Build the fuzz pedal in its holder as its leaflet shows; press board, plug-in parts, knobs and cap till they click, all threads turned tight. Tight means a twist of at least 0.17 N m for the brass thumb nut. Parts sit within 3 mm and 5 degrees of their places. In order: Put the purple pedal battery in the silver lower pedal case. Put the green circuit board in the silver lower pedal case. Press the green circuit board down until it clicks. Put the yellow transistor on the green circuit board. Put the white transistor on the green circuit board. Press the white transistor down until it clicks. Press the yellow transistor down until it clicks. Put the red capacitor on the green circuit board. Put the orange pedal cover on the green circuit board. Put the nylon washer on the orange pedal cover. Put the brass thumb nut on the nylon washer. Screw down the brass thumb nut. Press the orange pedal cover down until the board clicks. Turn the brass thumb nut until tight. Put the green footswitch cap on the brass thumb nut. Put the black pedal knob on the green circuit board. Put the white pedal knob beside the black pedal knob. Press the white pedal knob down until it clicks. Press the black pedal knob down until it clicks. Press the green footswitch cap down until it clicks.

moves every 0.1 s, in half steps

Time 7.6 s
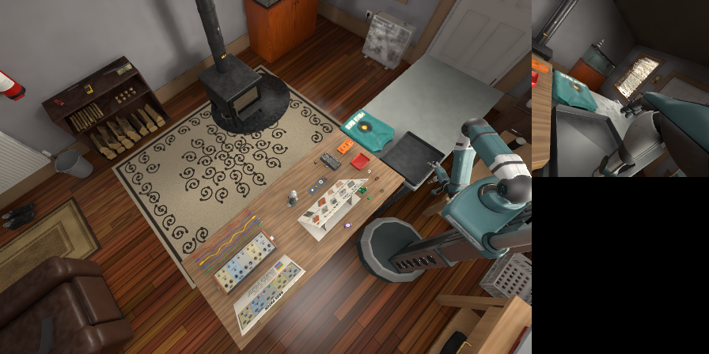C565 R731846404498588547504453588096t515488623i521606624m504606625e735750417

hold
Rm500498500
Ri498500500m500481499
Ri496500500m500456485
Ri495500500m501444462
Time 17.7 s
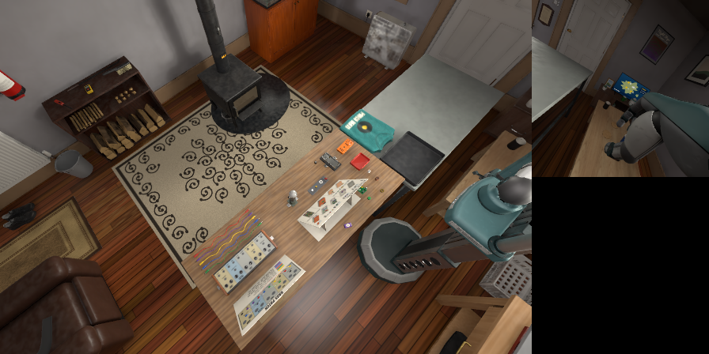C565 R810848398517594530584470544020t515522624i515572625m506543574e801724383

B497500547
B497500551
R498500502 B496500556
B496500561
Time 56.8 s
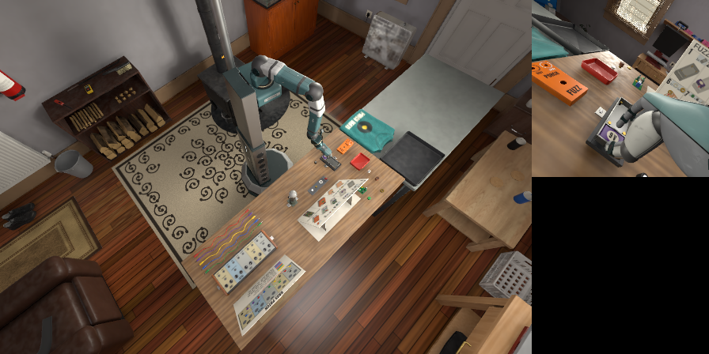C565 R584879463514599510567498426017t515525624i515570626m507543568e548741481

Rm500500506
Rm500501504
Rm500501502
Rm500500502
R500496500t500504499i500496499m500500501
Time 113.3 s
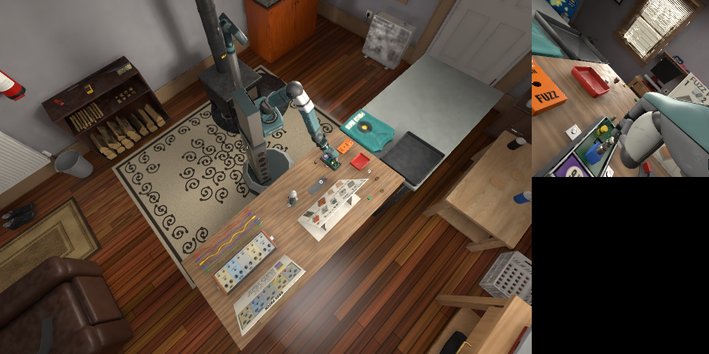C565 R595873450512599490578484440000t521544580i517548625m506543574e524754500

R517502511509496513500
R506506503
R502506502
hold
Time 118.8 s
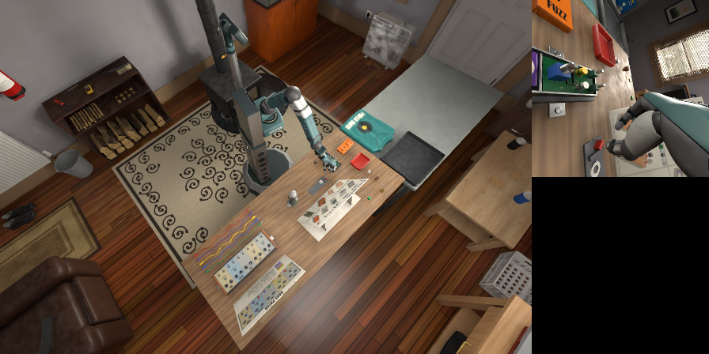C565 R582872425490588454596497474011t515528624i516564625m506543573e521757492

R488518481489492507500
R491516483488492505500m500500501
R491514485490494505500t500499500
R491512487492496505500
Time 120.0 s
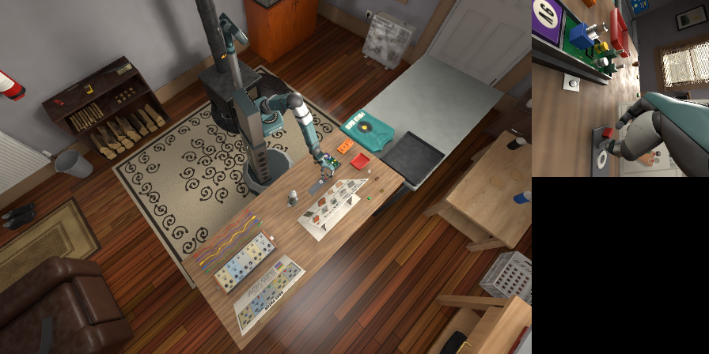C565 R580881419489584447598500479013t515527624i515566626m506543574e523762486

R500516502
R500512500
R500506500
hold
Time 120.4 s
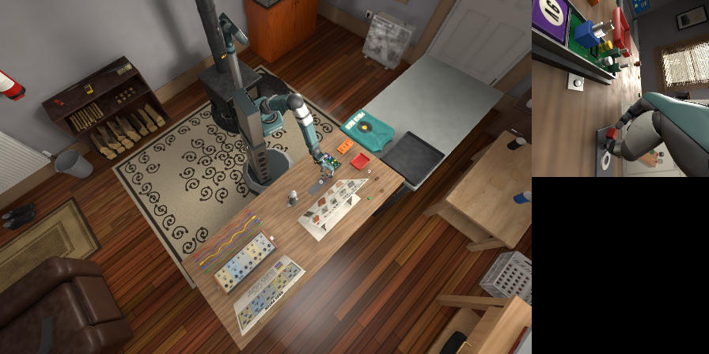C565 R580882419489584447598500480013t514527624i515566626m506543574e524764486

hold
R502506500504504498500t501504501i500495500
R502506500506506497500
Rt501505500i500494500
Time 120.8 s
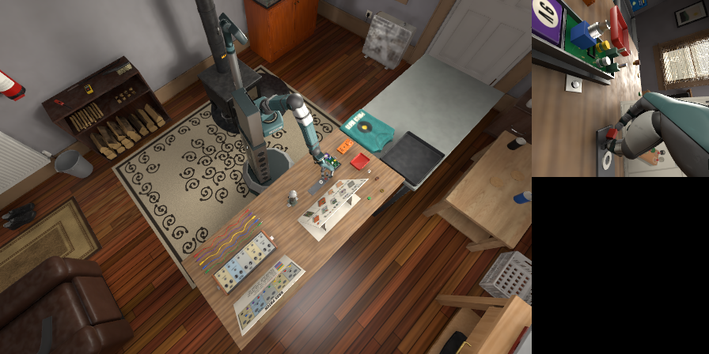C565 R579882419488585449597500477009t513529625i515562626m506543574e524763486

R502506500502502500500t502507500i500494500
Rt502507500i500494500
R502506500t503502499i501498499
Rt503506498i501494498m500500499
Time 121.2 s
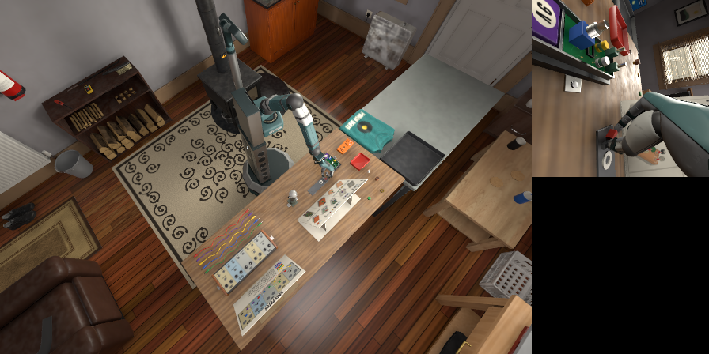C565 R579882419488586450597500477007t512530625i516560626m506543574e524763486

Rt504509497i502490496m500500497
Rt504512497i502489496
R502502500m500500497
R502498502m500500497
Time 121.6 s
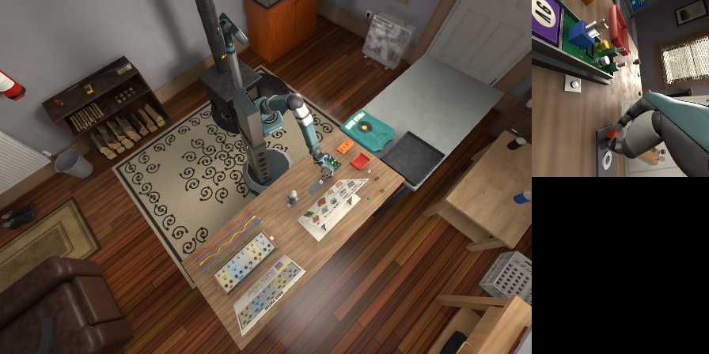C565 R580882419488586450597500477005t513531624i516558625m506544571e524763486

R497498508i501490497m500500497
R491500517t502509498i500494498m500500497
R490502519t501506498i500496499m500500497
R491504517500500500500m500500497
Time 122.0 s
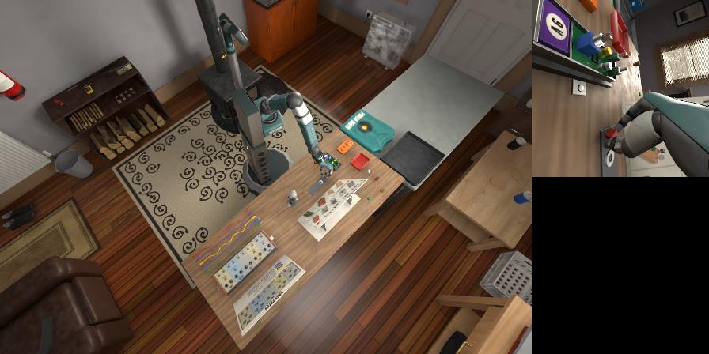C565 R578882422488586450597500477006t514531624i516559625m506544567e523762487

R495506510
R498508504t500506499m500500499
hold
Ri501494498
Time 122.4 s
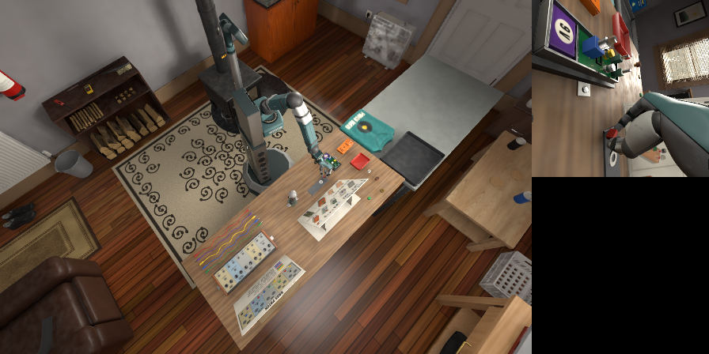C565 R577883423489586450597500477006t513531624i516560626m506544566e523762487

Rt501507499i501492498
Rt502508498i501491497m500501499
Rt502506498i501493498
Rt501502499i501498499m500500499
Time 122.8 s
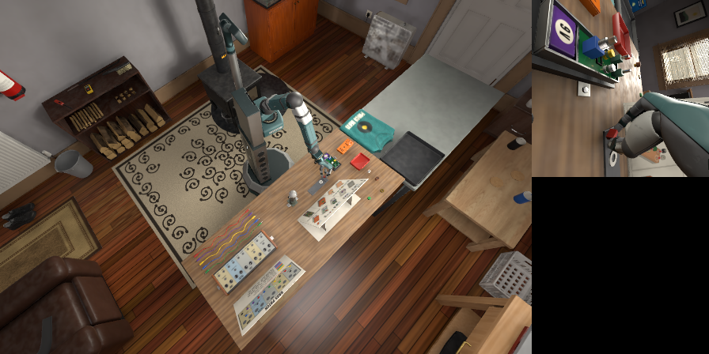C565 R577883423489586450597500477006t513531624i516560626m506545565e523762487

Rt500499500i500501500m500499501
Rt500496500i500503500m500499501
Rt500496500i499503500
hold
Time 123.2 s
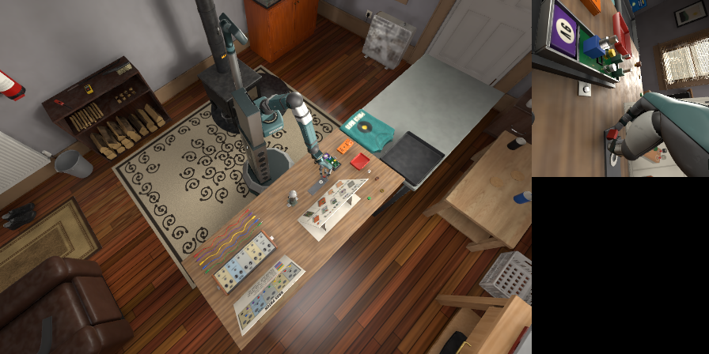C565 R577883423488586450597500477011t513528624i515563626m506544566e523762487

Rt501500500i500503500m500500502
Ri500502500
Rt502501500m500500502
Rm500500502
Rm500500502
Rm500500502
Rm500500502
Rm500500502
R498502500m500500502
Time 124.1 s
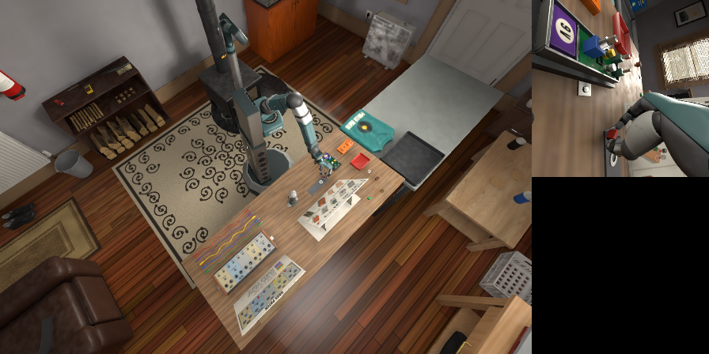C565 R577883423488586450597500477011t515528624i515566626m507543571e523762487

R496502500m500500502
Rm500500502
Rm500500502
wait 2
Rt500504500i500494500
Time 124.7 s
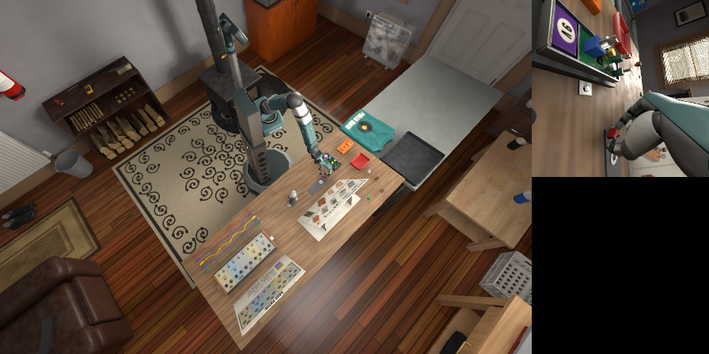C565 R577883423488586450597500477011t515528624i515565626m507543574e523762487

hold
Ri500494500
Rt500499500
Rt501503499i501494498
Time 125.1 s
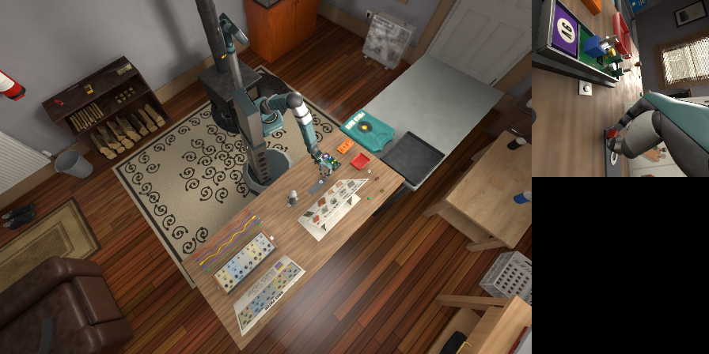C565 R577883423488586450597500477007t515530624i515561626m507543574e523762487

Rt501508498i501491497m500500497
Rt502512497i502490496
Rt501511497m500500497
Rt501511497m500500497
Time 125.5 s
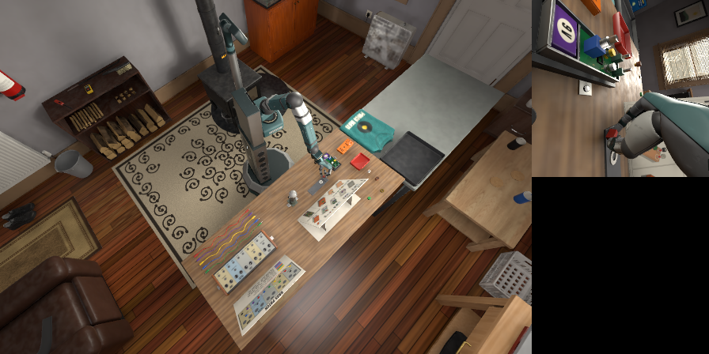C565 R577883423488586450597500477005t515531624i516559625m507543571e523762487

Rm500500497
Ri501490497m500500497
hold
Rm500500497
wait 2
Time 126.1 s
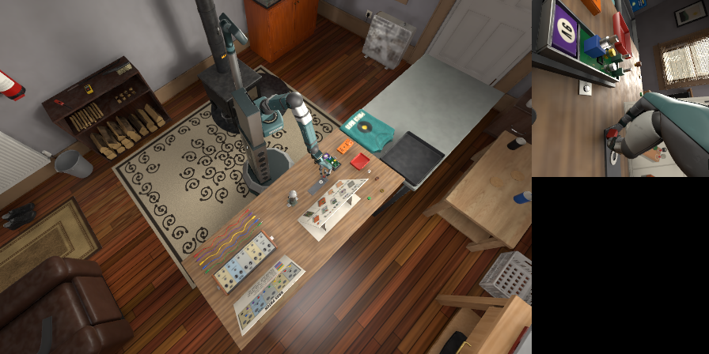C565 R577883423488586450597500477005t515531624i516559625m507544566e523762487

R500496502m500500497
R500488502
R500484500
R500482502m500501499
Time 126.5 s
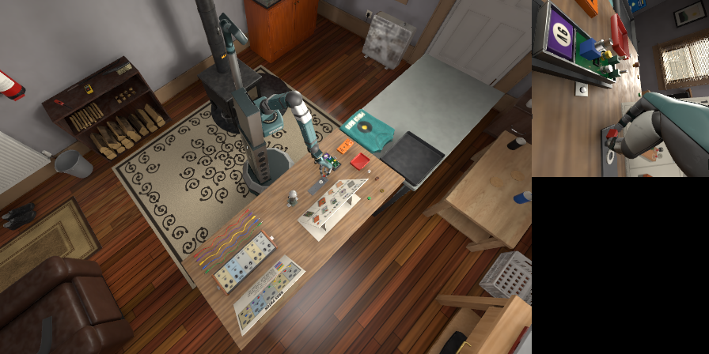C565 R577880424488586450597500477005t515531624i516559625m507544563e522760488

R512476519500496500500
R523466540500492500500
R535456559498488498500
R542448573498484498500
